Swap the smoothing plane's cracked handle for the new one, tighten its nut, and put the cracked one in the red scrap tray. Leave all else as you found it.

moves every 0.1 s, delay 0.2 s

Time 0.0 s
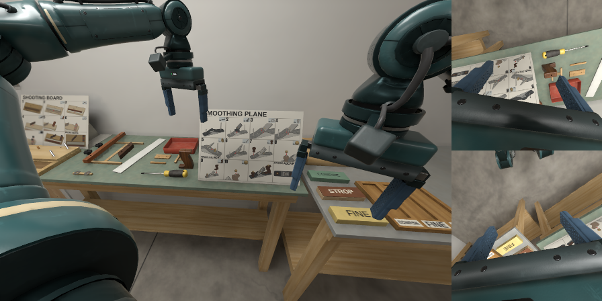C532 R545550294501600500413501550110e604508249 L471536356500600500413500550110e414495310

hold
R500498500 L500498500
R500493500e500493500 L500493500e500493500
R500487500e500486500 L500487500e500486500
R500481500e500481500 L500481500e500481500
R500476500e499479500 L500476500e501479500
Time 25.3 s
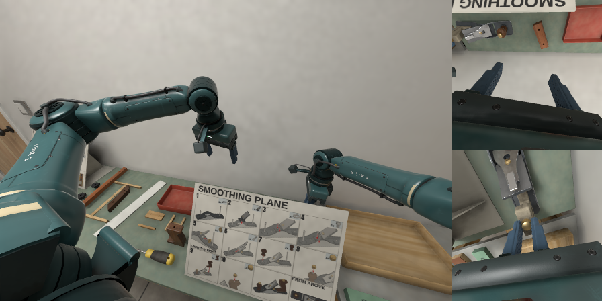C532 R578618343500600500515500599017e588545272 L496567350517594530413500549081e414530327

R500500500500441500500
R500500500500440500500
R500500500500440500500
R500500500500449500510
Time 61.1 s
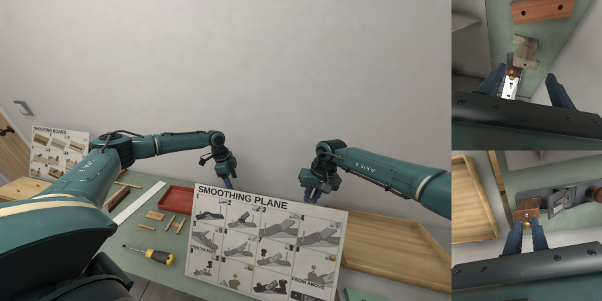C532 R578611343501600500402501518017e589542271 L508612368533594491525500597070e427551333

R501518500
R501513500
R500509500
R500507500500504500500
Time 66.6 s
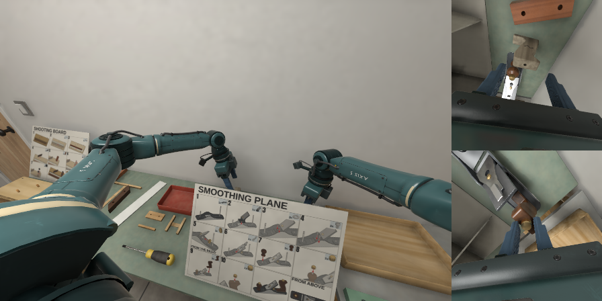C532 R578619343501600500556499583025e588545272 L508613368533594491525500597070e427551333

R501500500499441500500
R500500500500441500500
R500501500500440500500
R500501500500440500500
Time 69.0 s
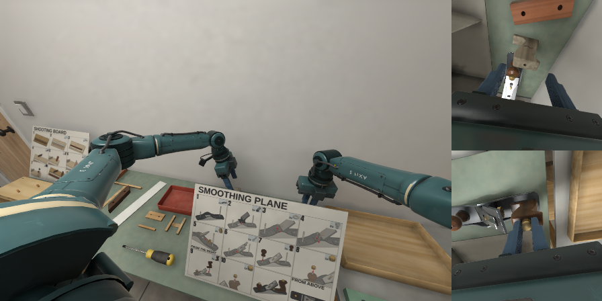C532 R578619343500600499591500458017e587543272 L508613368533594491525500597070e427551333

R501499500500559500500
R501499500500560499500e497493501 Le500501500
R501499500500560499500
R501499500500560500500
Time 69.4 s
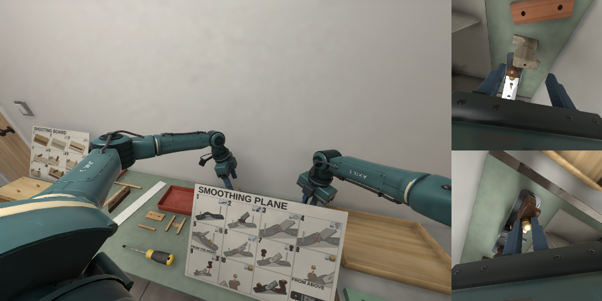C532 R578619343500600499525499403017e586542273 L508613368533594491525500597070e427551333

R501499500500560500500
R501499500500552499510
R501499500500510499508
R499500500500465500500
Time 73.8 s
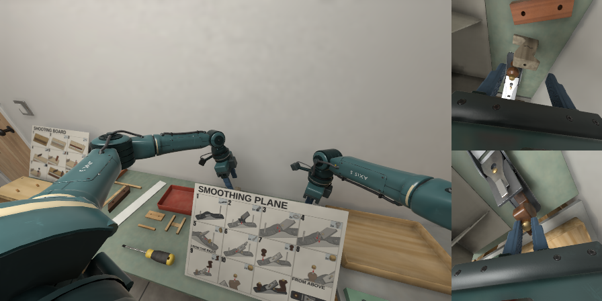C532 R578619343500600500577500564017e588544272 L508612368533594491525500597070e427551333

R501499499500559500500
R501499499500560500500
R500499499500560500500
R500499500500560500500
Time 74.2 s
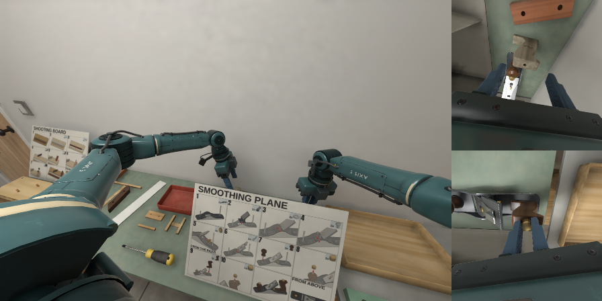C532 R578619343500600500598500480017e588543272 L508612368533594491525500597070e427551333

R500499500500560500500e497494502
R500499500500559500500
R500499500500559500500
R500499500500560500500
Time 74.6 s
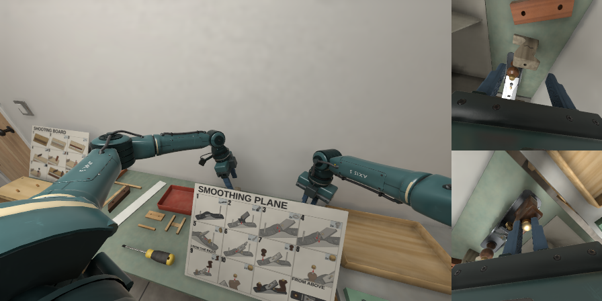C532 R578619343501600500545500411017e586542273 L508613368533594491525500597070e427551333

R500499500500559500500
R500499500500559500500
R500499500500551500510
R500499500500509500508
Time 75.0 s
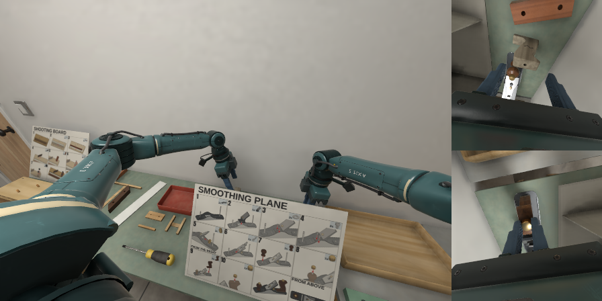C532 R578620343500600500458500409017e586541273 L508613368533594491525500597070e427551333

R500500500500465500500
R500501499500445500500
R500500500500441500500
R500500500500441500500
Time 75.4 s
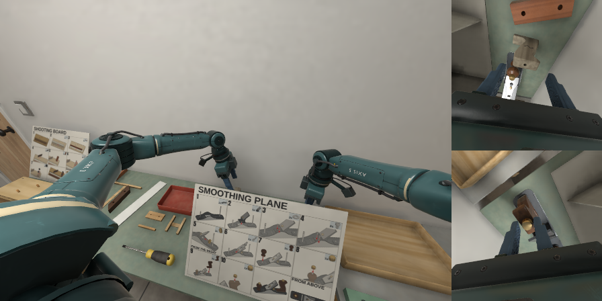C532 R578619343500600500464500407025e586541273 L508613368533594491525500597070e427551333

R500500500500440500500e501501500
R500501500500441500500
R499500500500441500500
R500500500500441500500
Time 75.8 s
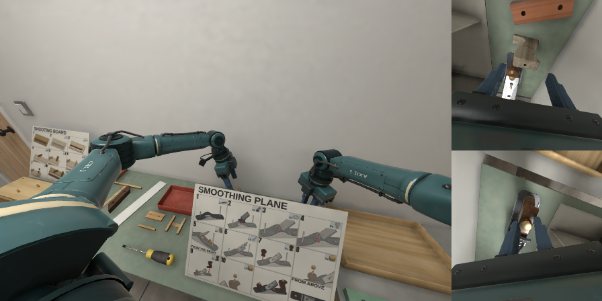C532 R578619343500600500550500414025e587543273 L508613368533594491525500597070e427551333

R500500500500440499500
R500500500500440499500
R500500500500440500500
R500500500500441500500
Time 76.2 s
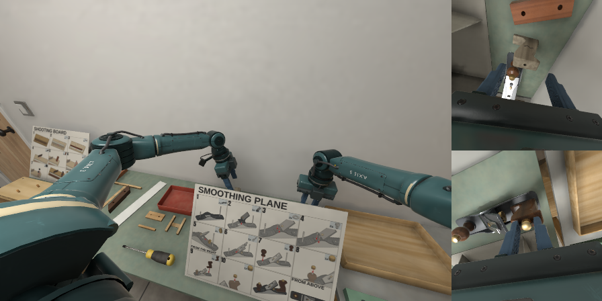C532 R578619343501600500599499485025e587544272 L508613368533594491525500597070e427551333

R500500500499441500500
R500500500499441500500
R500500500500441500500
R500500500500440500500
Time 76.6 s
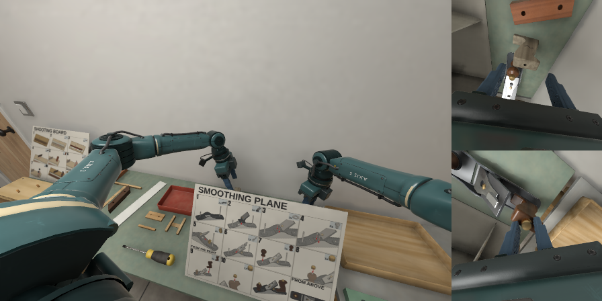C532 R578619343501600499574500568025e588546272 L508613368533594491525500597070e427551333

R500501500500441500500
R500501500500440500500
R500500500500440500500
R500499500499440500500
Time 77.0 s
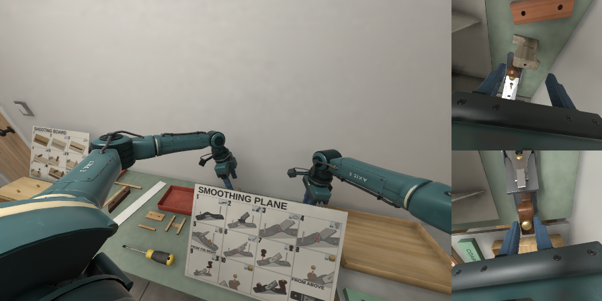C532 R578620343501600500493500600025e588547272 L508613368533594491525500597070e427551333

R500500500499441500500
R500500500500441500500
R500500500500448500475
R500500500500490500500e499496501
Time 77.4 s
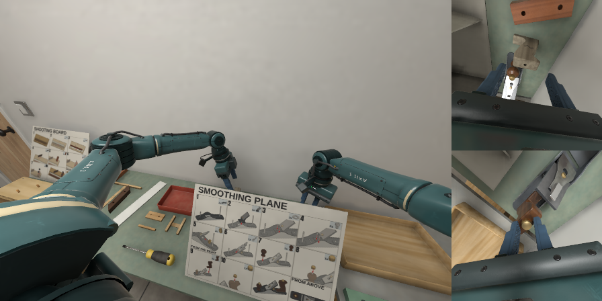C532 R578619343501600500418501557025e589548271 L508613368533594491525500597070e427551333

R500500500500535500500
R501500500500556500500
R501500500500559500500
R501500500500560500500
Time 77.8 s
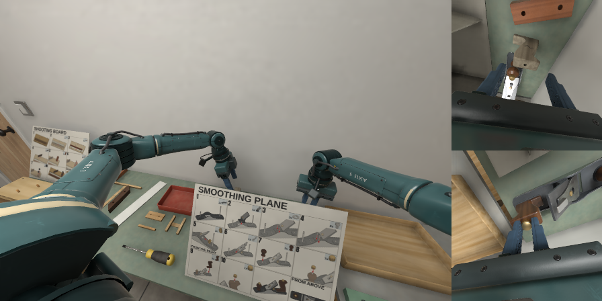C532 R578619343500600500420501560017e588547272 L508613368533594491525500597070e427551333

R501500500500560500500
R501500500500560500500
R501500500500559499500
R501499500500560499500
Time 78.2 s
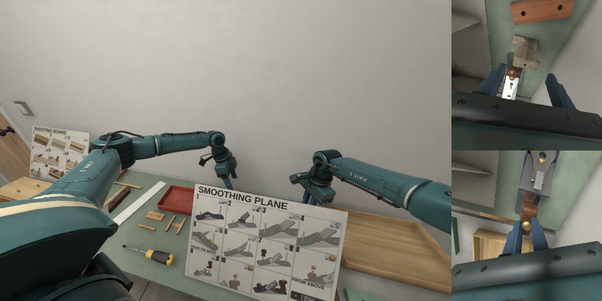C532 R578619343500600500498500600017e588546272 L508613368533594491525500597070e427551333

R501499500500560500500
R501499500501559500500
R501499500500557500500e499494500
R501499500500544500500
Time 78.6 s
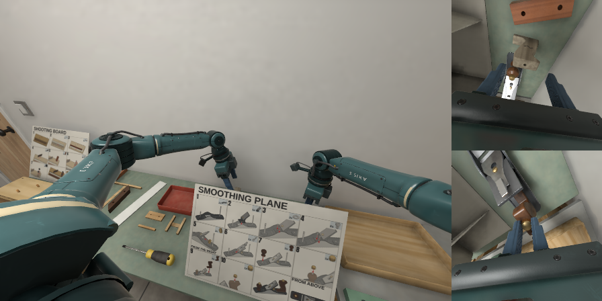C532 R578619343500600500577500564017e588546272 L508613368533594491525500597070e427551333

R501499500500529499500
R501499500500521499500
R501499500500519499500
R500499500500519500500
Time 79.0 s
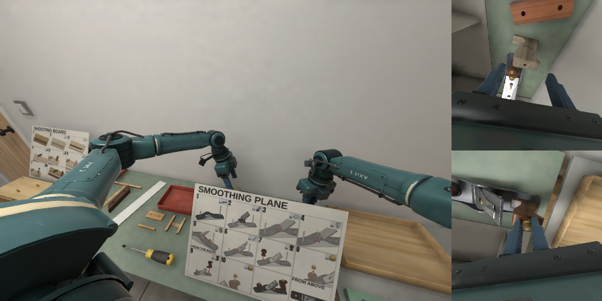C532 R578619343500600500599500511017e587544272 L508612368533594491525500597070e427551333

R500499500500522500500
R501499500500536500500
R501499500500551500500
R501499500500558500500
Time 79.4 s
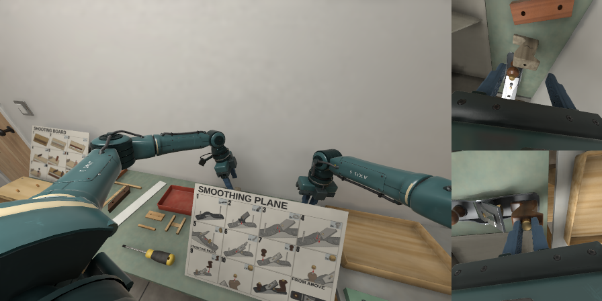C532 R578619343500600500597500477017e587544272 L508612368533594491525500597070e427551333

R500499500500560500500
R500499500500559500500
R500499500500560500500
R500499500500560500500e497493502 Le500500500
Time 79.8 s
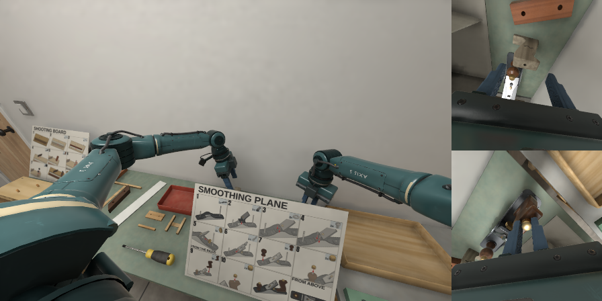C532 R578619343500600500545500411017e587542272 L508612368533594491525500597070e427551333

R500499500500560500500
R500499500500560500500
R500499500500555499500
R500499500500535499500
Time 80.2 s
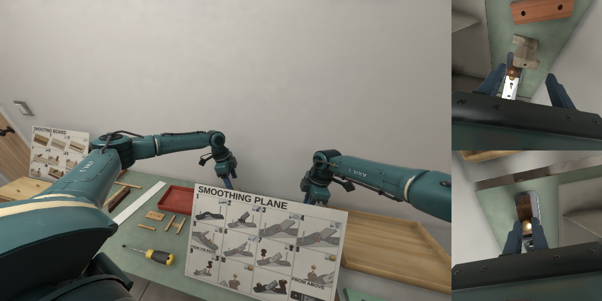C532 R578619343500600500459500409017e586540273 L508613368533594491525500597070e427551333

R500499500500513500500
hold
hold
hold
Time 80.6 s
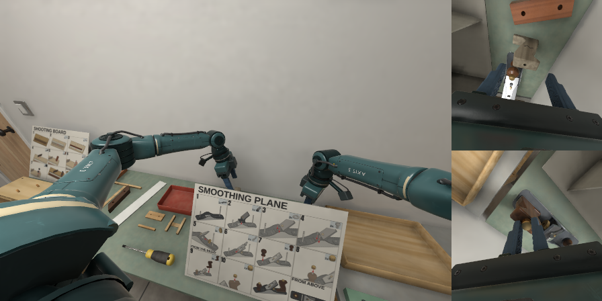C532 R578619343501600499425500434017e585540273 L508613368533594491525500597070e427551333

hold
R501498500
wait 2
R500498500500475500510
R500498500500450500508
R500499499500441500500
R500501499500440500500
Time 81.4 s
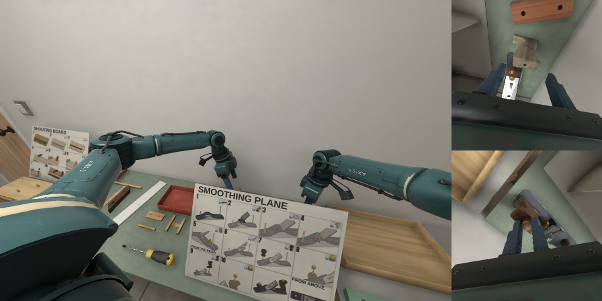C532 R578619343501600500444500417026e586540273 L508613368533594491525500597070e427551333

R500501500500440500500
R499501500500440500500
R499500500500441500500
R500500500500440500500
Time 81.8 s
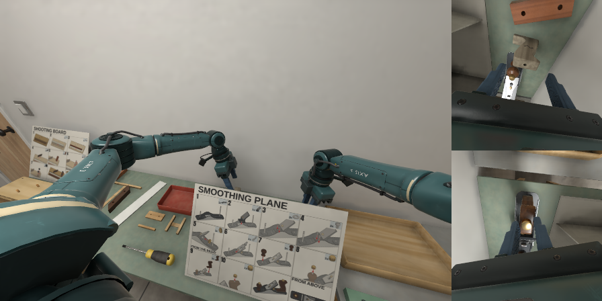C532 R578619343500600500529500404025e587542272 L508613368533594491525500597070e427551333

R500500500500440499500
R500500500500440499500
R500500500500440500500
R500500500499440500500
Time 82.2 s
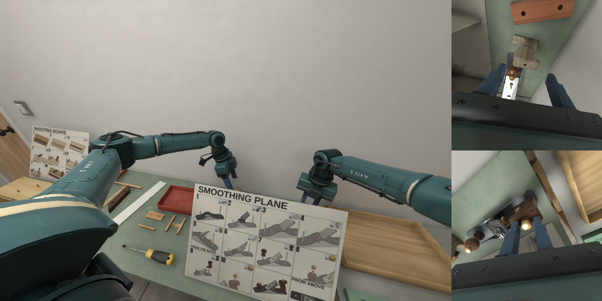C532 R578619343501600500593499463025e588544272 L508613368533594491525500597070e427551333

R500501500499441500500e498501501
R499500500500440500500
R500499500500441500500
R500500500500441500500
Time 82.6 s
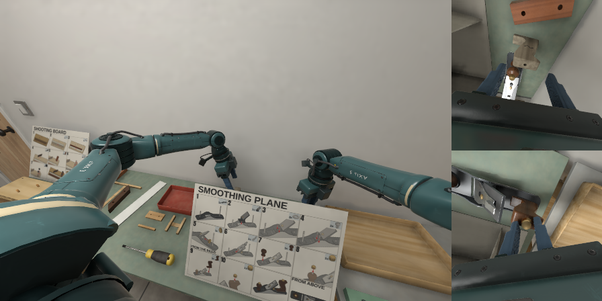C532 R578618343501600499587500550025e588544272 L508612368533594491525500597070e427551333

R500501500500441500500
R500500500500441500500
R500500500499440500500
R500500500499440500500
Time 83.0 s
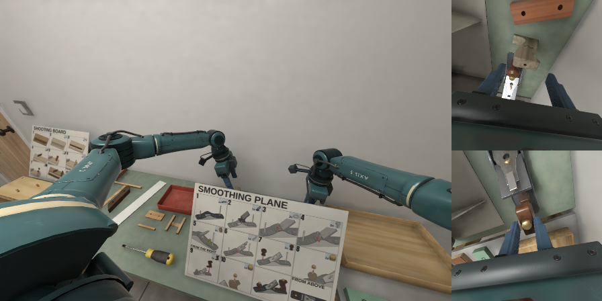C532 R578618343501600500516500599025e589545272 L508612368533594491525500597070e427551333

R500500500500440500500
R501500500500440500500
R500500500500441500500
R499500500500448500475
